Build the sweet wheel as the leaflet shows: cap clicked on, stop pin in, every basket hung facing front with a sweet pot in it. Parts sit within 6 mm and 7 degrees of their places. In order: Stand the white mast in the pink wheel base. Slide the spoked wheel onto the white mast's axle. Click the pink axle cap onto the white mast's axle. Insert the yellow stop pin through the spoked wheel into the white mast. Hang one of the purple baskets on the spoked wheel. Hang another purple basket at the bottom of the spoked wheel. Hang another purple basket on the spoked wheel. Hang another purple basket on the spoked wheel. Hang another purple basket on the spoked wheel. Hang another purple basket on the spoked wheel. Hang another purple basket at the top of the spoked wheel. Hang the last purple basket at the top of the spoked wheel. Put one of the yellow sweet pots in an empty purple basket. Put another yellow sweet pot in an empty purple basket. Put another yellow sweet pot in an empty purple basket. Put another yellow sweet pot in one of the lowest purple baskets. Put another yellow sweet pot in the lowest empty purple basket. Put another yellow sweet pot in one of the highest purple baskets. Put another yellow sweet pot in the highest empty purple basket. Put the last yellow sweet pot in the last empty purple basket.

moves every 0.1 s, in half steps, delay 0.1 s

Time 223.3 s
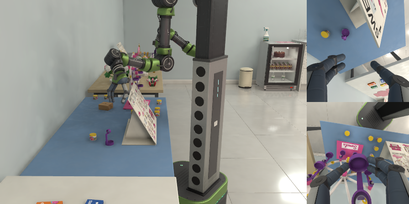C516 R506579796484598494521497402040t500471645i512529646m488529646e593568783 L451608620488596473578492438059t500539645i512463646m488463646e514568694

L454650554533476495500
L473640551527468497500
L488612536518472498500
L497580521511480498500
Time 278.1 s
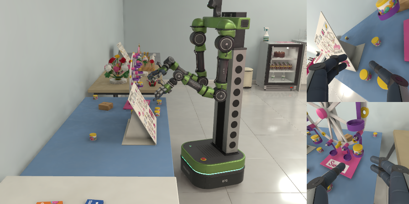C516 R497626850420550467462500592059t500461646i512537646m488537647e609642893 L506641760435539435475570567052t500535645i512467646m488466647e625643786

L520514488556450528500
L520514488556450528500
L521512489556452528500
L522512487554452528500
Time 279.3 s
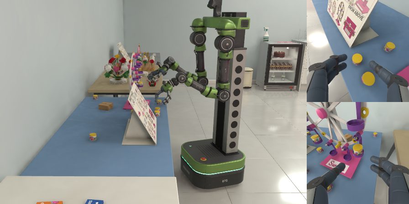C516 R497626850420550467462500592059t500461646i512537646m488537647e609642893 L513647755458567439418500557052t500535645i512467646m488466647e631643786

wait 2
R493504497
R481510493
R460522486498500499500
R443534480
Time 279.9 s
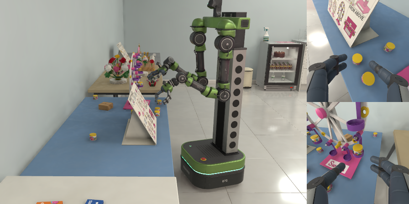C516 R496626849420550467462500592059t500461646i512537646m488537647e608642893 L513647755457567439418500557052t500535645i512467646m488466647e631643786

R433542474
R430544470500498500500
R437538473
R447532477
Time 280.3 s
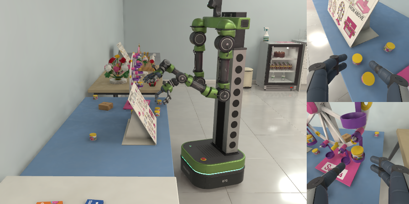C516 R486632846420550467462500592059t500461646i512537646m488537647e601643892 L513647755457567439418500557052t500535645i512467646m488466647e631643786

R458524481
R467520485
R473516487
R478514491
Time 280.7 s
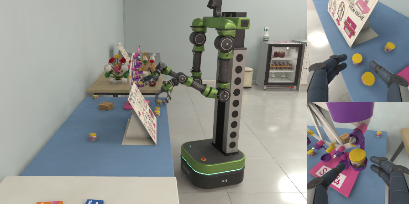C516 R479637843420550466461500592059t500461646i512537646m488537647e594643891 L513647755457567439418500557052t500535645i512467646m488466647e631643786

R485510494
hold
hold
Rt500504500i500496500m500496500
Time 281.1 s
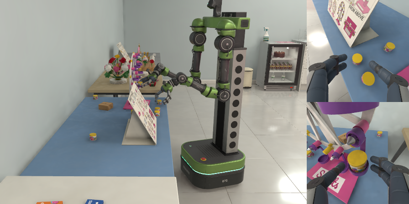C516 R476639841420550466461500592059t500461646i512537646m488537647e592643891 L513647755457567439418500557052t500535645i512467646m488466647e631643786

Rt500507500i500494500m500494500
Rt500507499i500495500
Rt500503500m500497500
Rt500505500i500495500m500495500
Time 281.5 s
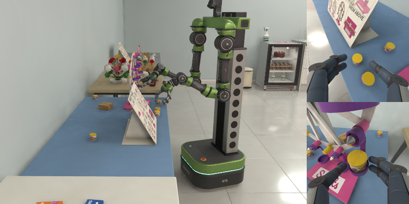C516 R475639841420550466461500592049t500467645i512533646m488533647e592643891 L513647755457567439418500557052t500535645i512467646m488466647e631643786

Rm500495500
Rt500502500i500499500m500499500
Rt500508498i500495499m500494499
Rt500515495i500490497m500489497
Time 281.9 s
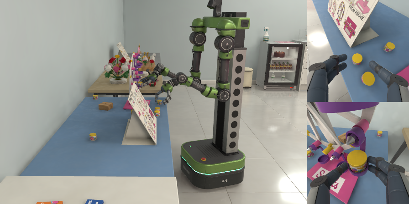C516 R475639841420550466461500592044t500469646i512530647m488530647e592643891 L513647755457567439418500557052t500535645i512467646m488466647e631643786

Ri500489498m500488497
Rt500514496i500488498m500487497
Rt500512497m500488497
Ri500489498
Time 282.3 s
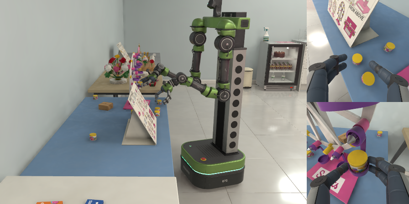C516 R475639841420550466461500592040t500472644i512530646m488529646e592643891 L513647755457567439418500557052t500535645i512467646m488466647e631643786

Rm500489498
Rt500511498
Ri500490498
R500498500499494502500m500490498
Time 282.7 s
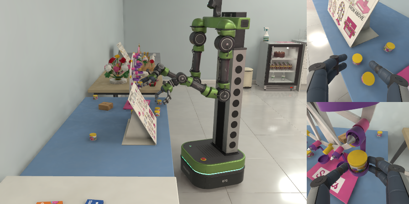C516 R475639841420550466461500592041t500471645i512529646m488529647e592643891 L513647755457567439418500557052t500535645i512467646m488466647e631643786

R497498501499490504500i500491498m500491498
R497500501500484506500t500510497
R497500501500482506500i500492498m500492498
R497498501500486506500
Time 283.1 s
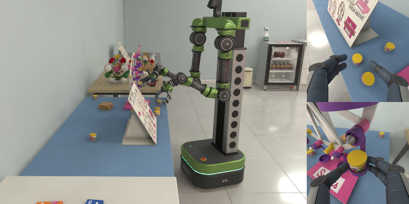C516 R475639841421548462456500590041t500471645i512529646m488529647e591643891 L513647755457567439418500557052t500535645i512467646m488466647e631643786

R499498502t500510498
Ri500491498m500491498
Rt500511498
hold
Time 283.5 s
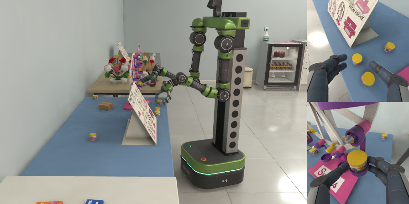C516 R475639841422546458452499588041t500471645i512529646m488529646e590643891 L513647755457567439418500557052t500535645i512467646m488466647e631643786

hold
Rt500506499i500496499m500495499
Rt500500499i500499500m500499500
Rt500498500i500501500m500502500
Rt500497500i500503500m500503500
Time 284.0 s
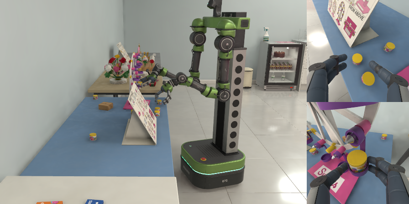C516 R475639841422546458452499588043t500470645i512530646m488529647e590643891 L513647755457567439418500557052t500535645i512467646m488466647e631643786

Rt500497500i500504500m500504500
Rt500492500i500508500m500508500
Rt500489500i500510500m500510500
hold
hold
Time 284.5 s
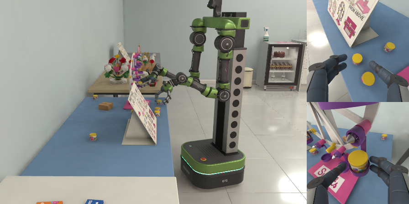C516 R475639841422546458452499588058t500462645i512537646m488537647e590643891 L513647755457567439418500557052t500535645i512467646m488466647e631643786

hold
R507498503
R518498509
R536496518
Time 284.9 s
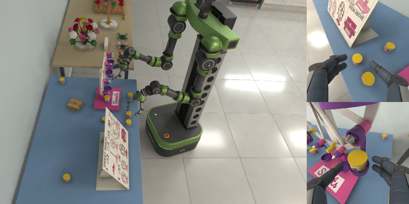C546 R462838633426546451444499583067t500457645i512541646m488541647e572842692 L508846550463567435413500549052t500535645i512467646m488466647e622842592

R552494535
R565494540501500498500
R567494536502498496500
R572500518504494493500
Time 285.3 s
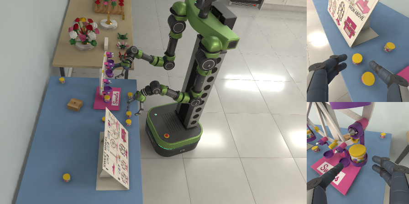C546 R468838637426547451444499583067t500457645i512541646m488541647e579842694 L508846550463567435413500549052t500535645i512467646m488466647e622842592

R579508495506486487500
R593516466511474483500t500505500i500495500m500495500
R609520439513462479500
R619524423514452480500t500505500i500495500m500495500
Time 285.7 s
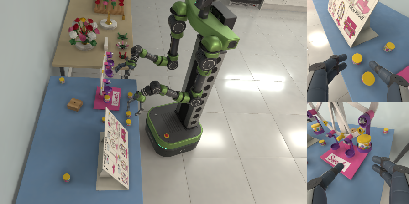C546 R480839637432552448440500580066t500458645i512541646m488541647e586842695 L508846550463567435413500549052t500535645i512467646m488466647e622842592

R625526417513448482500t500501500i500499500m500499500
R616528422514448485500t500506500i500496500m500495500
R597528432514454489500t500503500i500497500m500497500
R570526446513466493500t500506500i500495500m500495500
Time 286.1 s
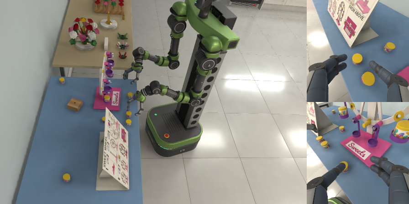C546 R498843625451562438422501562057t500463645i512537646m488536647e587842697 L508846550463567435413500549052t500535645i512467646m488466647e622842592

R539526462509478496500t500500501i500499500m500499500
R519520476t500499500
R508514488503494499500m500501500
hold
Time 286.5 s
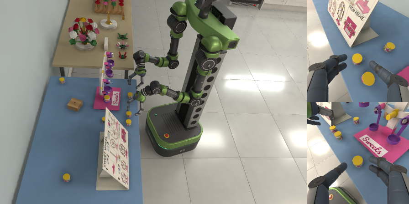C546 R507847618463567435414500550051t500466646i512533646m488533647e585842697 L508846550463567435413500549052t500535645i512467646m488466647e622842592

hold
hold
hold
R497508496
R494518490
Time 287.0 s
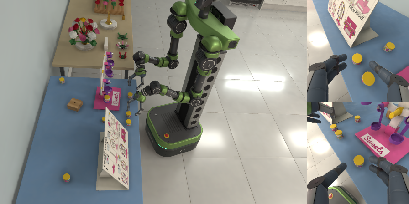C546 R507848617463567435413500549052t500465645i512534646m488534647e585842697 L508846550463567435413500549052t500535645i512467646m488466647e622842592

R488538480
R485552472
R483556471
R486550475
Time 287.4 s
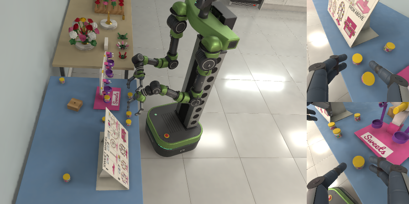C546 R505854614464567435413500549052t500465645i512534646m488534647e584842696 L508846550463567435413500549052t500535645i512467646m488466647e622842592

R490540479
R493534483
R494528486
R495524488
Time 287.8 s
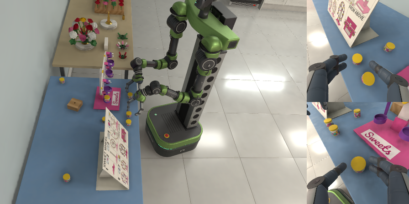C546 R503860611463567435413500549052t500465645i512534646m488534647e582842696 L508846550463567435413500549052t500535645i512467646m488466647e622842592

hold
hold
hold
R500500500t500504500i500496500m500496500
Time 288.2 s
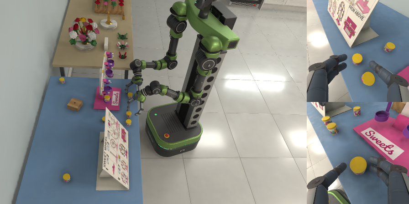C546 R502863610463567435413500549052t500465645i512534646m488534647e582842696 L508846550463567435413500549052t500535645i512467646m488466647e622842592

Rt500512500i500489500m500489500
Rt500506499i500496499m500495499
Rt500502500i500498500m500498500
Rt500504500i500496500m500496500
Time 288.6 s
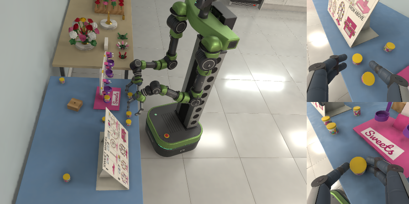C546 R502863610463567435413500549038t500472645i512528646m488527646e581842695 L508846550463567435413500549052t500535645i512467646m488466647e622842592

Rt500504501i500496501
Ri500496500
Rt500505498i500497499m500495498
Rt500513495i500491497m500490497
Rt500516494i500489497m500487496
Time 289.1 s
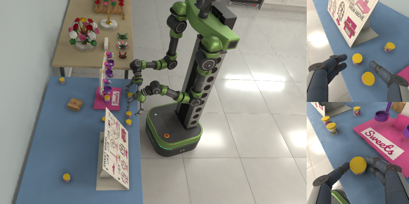C546 R502863610463567435413500549034t500474646i512525647m488525647e581842695 L508846550463567435413500549052t500535645i512467646m488466647e622842592

Rt500514496m500489497
Rm500487497
Rm500488497
Rt500512496
hold
R502498501t500511497i500491498m500489497
R502486501
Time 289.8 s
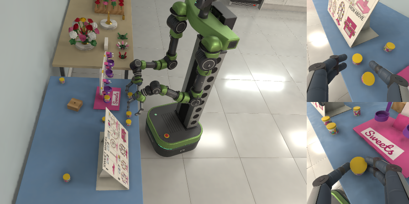C546 R502863610463567435413500549031t500476644i512524646m488525646e581842695 L508846550463567435413500549052t500535645i512467646m488466647e622842592

R502470501
R496446504504508502500
R487424509507518504500
R471396517508534502500t500510497m500490497
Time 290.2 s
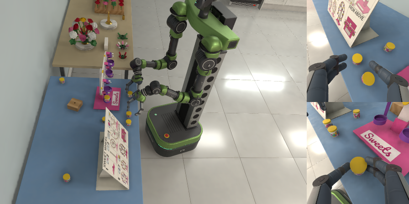C546 R502858610462567436414499551031t500476645i512524646m488525646e581842695 L508846550463567435413500549052t500535645i512467646m488466647e622842592

R458372526507548504500
R447354534505560503500
R443346538504568502500
R443346543502572501500
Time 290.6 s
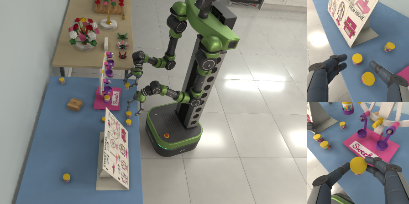C546 R495840614447569451429496570031t500476645i512524646m488525646e577842693 L508846550463567435413500549052t500535645i512467646m488466647e622842592

R444350548500574500500
R444358553497576501500
R444366557496574503500
R444382557496570504500
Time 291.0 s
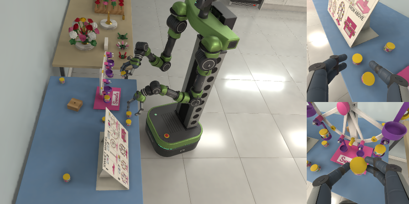C546 R486817622433569474460495592031t500476645i512524646m488524646e566841686 L508846550463567435413500549052t500535645i512467646m488466647e622842592

R447400556496564507500
R456428547496550507500
R468450537498536508500
R481472524
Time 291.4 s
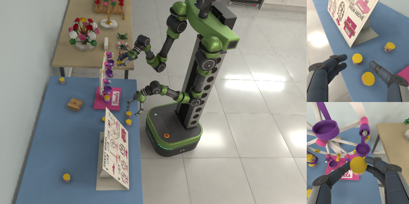C546 R477803630426567496491496600031t500476645i512524646m488524646e555838677 L508846550463567435413500549052t500535645i512467646m488466647e622842592

hold
R497494505499504502500
hold
hold
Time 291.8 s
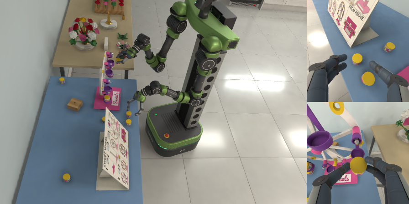C546 R475800632425566500498497600031t500476645i512524646m488524646e553837676 L508846550463567435413500549052t500535645i512467646m488466647e622842592

hold
L497510496
L494522490
L488544479
L484560470
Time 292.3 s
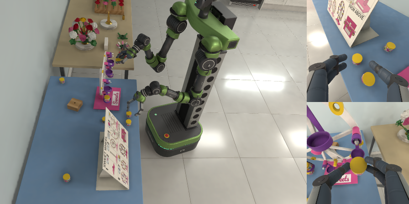C546 R475800632425566500498497600031t500476645i512524646m488524646e553837676 L508847550463567435413500549052t500535645i512467646m488466647e622842592

L483564467
L485558472
L488546476
L491538482
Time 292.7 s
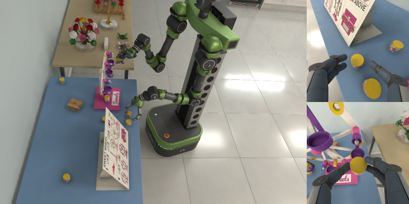C546 R475800632425566500498497600031t500476645i512524646m488524646e553837676 L505856545463567435413500549052t500535645i512467646m488466647e622842592

L492530485
L495524488
L497518492
hold
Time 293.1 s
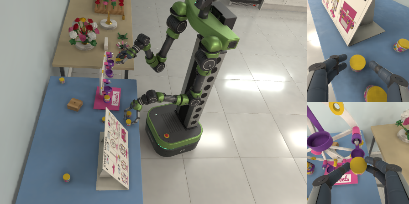C546 R475800632425566500498497600031t500476645i512524646m488524646e553837676 L503862542463567435413500549052t500535645i512467646m488466647e621842592

hold
Lt500496500i500504500m500504500
Lt500489500i500511500m500511500
Lt500494499i500504499m500505499
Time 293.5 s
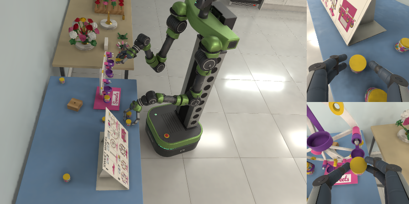C546 R475800632425566500498497600031t500476645i512524646m488524646e553837676 L503863542463567435413500549050t500534645i512467646m488467647e621842592

Lt500498500i500502500m500502500
Lt500499500i500501500m500501500
Lt500490498i500508499m500509499
Lt500498500i500502500m500503500
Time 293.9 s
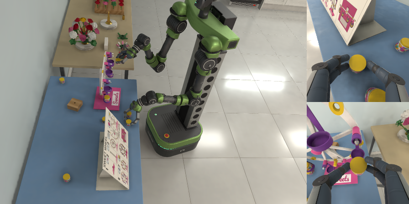C546 R475800632425566500498497600031t500476645i512524646m488524646e553837676 L503863542463567435413500549038t500528645i512473646m488473647e621842592

Lt500498500i500501500m500502500
Lt500491498i500506499m500508498
Lt500483494i500512497m500513496
Li500513496m500514496
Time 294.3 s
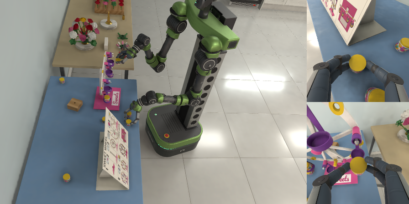C546 R475800632425566500498497600031t500476645i512524646m488524646e553837676 L503863542463567435413500549033t500525645i512475646m488475647e621842592

Lt500485495
Lt500487496i500512497
Lm500513496
Lt500488497
Li500511497m500512497
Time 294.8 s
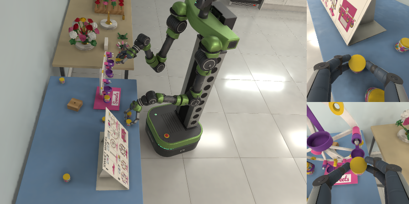C546 R475800632425566500498497600031t500476645i512524646m488524646e553837676 L503863542463567435413500549031t500523644i512476646m488475646e621842592

Lt500488497
L500496500t500489496i500510497m500511497
L502486501t500489497i500509498
L499474502498502499500m500510497
L488460505497508496500
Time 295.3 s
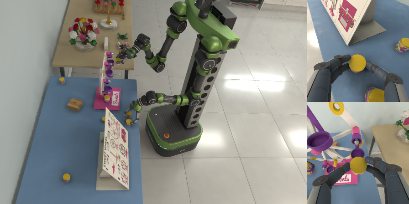C546 R475800632425566500498497600031t500476645i512524646m488524646e553837676 L503863542463567435413500549031t500524645i512476646m488476646e621842592

L473452513494518495500
R502498501 L449446530494532495500
L430446550496544496500t500490497
L422452575500554496500
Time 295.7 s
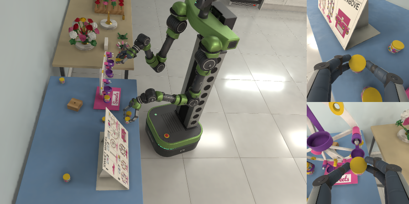C546 R475800632425566500498497600031t500476645i512524646m488524646e553837676 L500857543460566437417503556031t500524645i512476646m488476646e617842591

L422462597503562495500
L429472610504568496500
L436478618504570497500
L444482620503572499500
